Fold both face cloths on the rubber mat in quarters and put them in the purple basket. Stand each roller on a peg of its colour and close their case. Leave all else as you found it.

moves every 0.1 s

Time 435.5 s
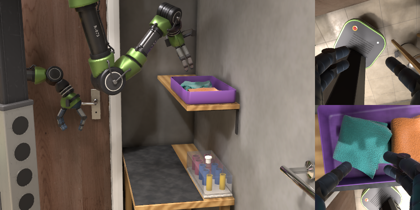C514 R529563664538592506517500401048t500467645i512532647m488533646e454567609 L406632676500600500598500481055t500537645i512464647m488464646e308561652

R494513498500481501500t500497500i500503500m500502500
R493518499500483501500
R493523498500485501500i500501500
R493525498500490501500
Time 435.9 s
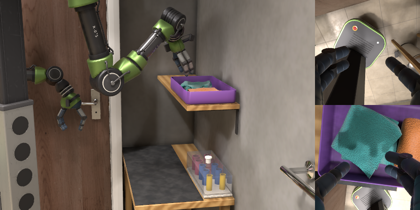C514 R527569664535593513537500407053t500464645i512535647m488534646e453568607 L406632676500600500598500481055t500537645i512464647m488464646e308561652

R494524498
R496521499500498500500
R497519499
R498515499
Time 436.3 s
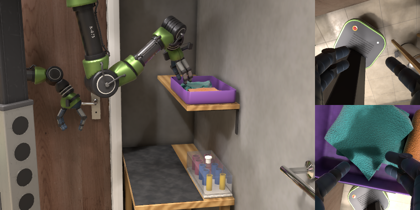C514 R526577663534593515541500409053t500464645i512535647m488534646e448569605 L406632676500600500598500481055t500537645i512464647m488464646e308561652

R498513499
R498509499
R498505499
hold
